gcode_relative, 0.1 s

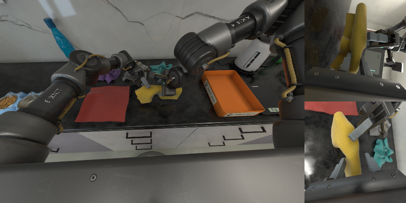R 478 -67 113, 48 26 -84, 87 0 50, 58. L 490 -2 100, -86 -50 -6, -7 0 100, 26. Base. Head -3 56. Camera 121 -4 518, 56 -3 -83, -5 -100 0

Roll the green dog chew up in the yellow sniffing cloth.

T1 G91 G1 X2.6 Y1.5 Z-3.5
T2 G91 G1 X0.0 Y0.0 Z0.0 A0.0 B0.0 C0.0 S22.0
